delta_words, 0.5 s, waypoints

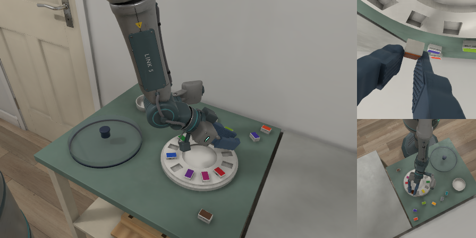R 171 487 563, 80 55 23, -27 -2 96, 18. Base. Camera 1336, 3 60 80, 100 -4 0

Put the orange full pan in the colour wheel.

R left 3 down 11 near 8 cw 8 close 6 B500500500
